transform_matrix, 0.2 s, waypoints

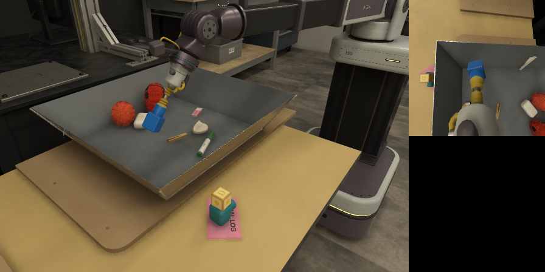R 980 -202 228, 56 -12 -82, 18 -95 27, 0. Camera 1387 268 519, -65 -55 -52, -64 77 -1
matrix: 0.807 0.181 0.562 0.980 0.297 -0.947 -0.122 -0.202 0.510 0.265 -0.818 0.228; gripper: 0.000

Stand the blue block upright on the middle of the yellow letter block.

matrix: 0.839 0.206 0.504 0.983 0.283 -0.956 -0.080 -0.144 0.465 0.210 -0.860 0.228
